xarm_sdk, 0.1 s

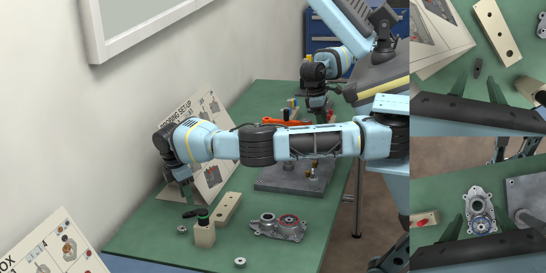R 318 -295 86, -18 -1 -98, -5 100 -1, 70. L 626 278 70, -13 -12 -98, -69 72 0, 43. Base. Camera 2 1559 902, 36 -84 -41, -93 -36 -8
right.set_servo_cartesian([318.4, -294.8, 86.4, -179.6, -10.5, -177.5])
right.set_gripper_position(541)
left.set_servo_cartesian([625.5, 277.8, 69.6, 179.8, -10.0, -136.2])
left.set_gripper_position(333)
base.move(0.0, 0.0, 0.0)

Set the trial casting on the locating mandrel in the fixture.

right.set_servo_cartesian([317.9, -294.4, 85.6, -179.6, -10.5, -176.9])
left.set_servo_cartesian([625.6, 277.8, 69.6, 179.8, -10.0, -136.2])
base.move(0.0, 0.1, 0.0)
